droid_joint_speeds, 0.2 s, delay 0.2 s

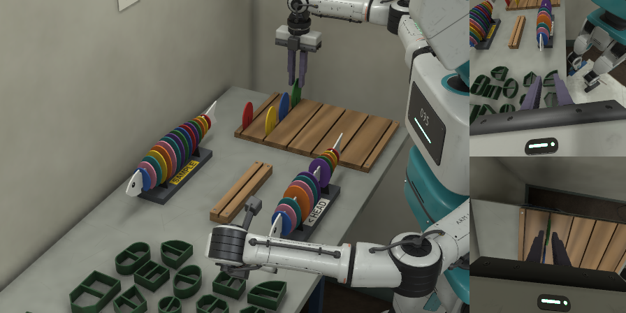R joints 90 100 -90 72 -90 91 -83, 271 -707 947, -1 0 -100, -83 56 1, 20. L joints 87 38 -85 57 131 -95 -93, 522 171 1013, -29 -64 -71, -91 42 0, 30. Torso joints 379. Base. Camera 707 1312 2007, -10 -83 -54, -99 12 0

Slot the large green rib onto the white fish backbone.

[0.00, 0.00, 0.00, 0.00, 0.00, 0.00, 0.00, 1.00, 0.00, 0.00, 0.00, 0.00, 0.00, 0.00, 0.00, 0.77, 0.000, 0.000, 0.000, 0.00]
